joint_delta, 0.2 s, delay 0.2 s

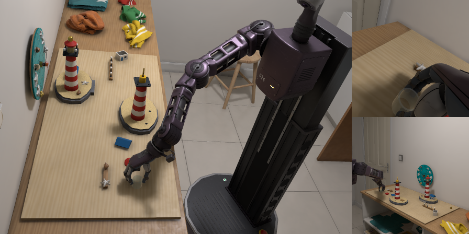R joints 70 -2 -103 44 43 -46 96, 643 68 36, 8 25 -97, 96 -30 0, 30, tips 12 17 104, 20 60 105, 6 61 105, -8 34 51, -18 34 46. Torso joints 711. Base. Camera 1048 777 1032, -44 -63 -64, -88 45 17

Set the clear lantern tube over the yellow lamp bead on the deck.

R552575519648506431509485t501508498i500496500m500496499r500501498l500501498
